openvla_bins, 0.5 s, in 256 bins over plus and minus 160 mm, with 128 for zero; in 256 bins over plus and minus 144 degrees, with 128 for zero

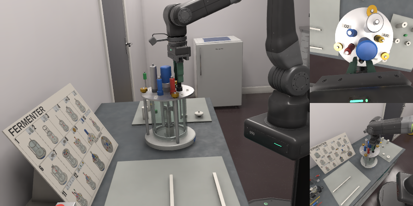R 89 -92 1056, 8 94 33, -22 -30 93, 25. Base. Camera 512, -8 -94 -32

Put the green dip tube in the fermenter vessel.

119 76 146 128 126 127 84 128 128 128
